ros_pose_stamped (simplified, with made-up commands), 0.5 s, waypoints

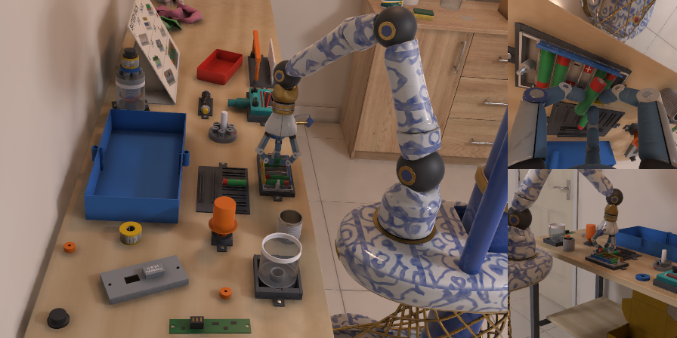R 376 -209 58, 1 21 -98, 10 97 21, 22, tips 0 -20 132, 15 10 131, -15 10 130. Base. Camera 574 1213 994, -8 -83 -56, -100 3 9
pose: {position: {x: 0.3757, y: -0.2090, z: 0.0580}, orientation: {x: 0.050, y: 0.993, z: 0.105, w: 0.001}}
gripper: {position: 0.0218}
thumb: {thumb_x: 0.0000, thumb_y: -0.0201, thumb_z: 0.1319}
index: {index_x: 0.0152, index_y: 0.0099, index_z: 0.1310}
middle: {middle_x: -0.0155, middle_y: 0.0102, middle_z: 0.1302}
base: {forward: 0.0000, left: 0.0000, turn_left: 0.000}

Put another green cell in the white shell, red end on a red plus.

pose: {position: {x: 0.3726, y: -0.2109, z: 0.0491}, orientation: {x: 0.001, y: 0.994, z: 0.107, w: 0.002}}
gripper: {position: 0.0074}
thumb: {thumb_x: 0.0000, thumb_y: -0.0171, thumb_z: 0.1309}
index: {index_x: 0.0132, index_y: 0.0069, index_z: 0.1300}
middle: {middle_x: -0.0155, middle_y: 0.0082, middle_z: 0.1312}
base: {forward: 0.0000, left: 0.0001, turn_left: 0.000}
